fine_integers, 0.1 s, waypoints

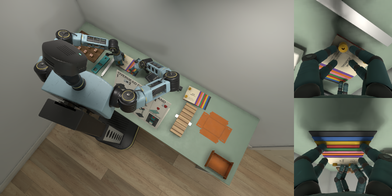R 454 -74 790, 13 56 -82, -98 21 0, 69, tips 18 -42 131, 19 43 131, -19 44 131, -19 -44 131. L 454 45 799, 2 -8 -100, 95 31 0, 25, tips 19 21 131, 19 -21 131, -19 -21 131, -19 21 131. Base. Camera -109 -419 2009, 27 12 -95, 35 -94 -2
45373,-7362,79027,-16396,20328,5181,6939,1817,-4242,13138,1857,4317,13054,-1857,4447,13149,-1857,-4445,13122,45417,4547,79886,18026,24954,-778,2537,1871,2055,13065,1857,-2102,13092,-1857,-2082,13065,-1857,2121,13106,0,0,0

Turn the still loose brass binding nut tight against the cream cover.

45278,-7369,78411,-16399,20430,5100,7310,1901,-4466,13163,1857,4498,13091,-1857,4486,13147,-1857,-4386,13116,46404,5289,79846,8876,29362,-418,2550,1871,2061,13061,1857,-2090,13108,-1857,-2046,13084,-1857,2127,13101,-16,29,1
